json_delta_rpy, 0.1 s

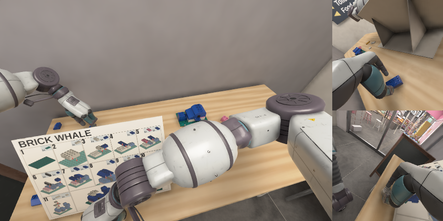R 240 198 27, -1 0 -100, -46 89 1, 12, tips 22 34 153, 23 80 154, 9 54 89. L 567 473 56, 1 1 -100, 12 99 1, 23, tips 21 -28 153, 22 -88 155, 8 -54 93. Base. Head 11 46. Camera 226 15 595, 68 13 -72, 19 -98 0

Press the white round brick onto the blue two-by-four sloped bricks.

{"right": {"position": {"x": 0.6, "y": -0.4, "z": 8.2}, "grip": 0.00, "middle": {"middle_x": 0.0, "middle_y": -0.3, "middle_z": -1.0}}, "left": {"grip": 0.20}}
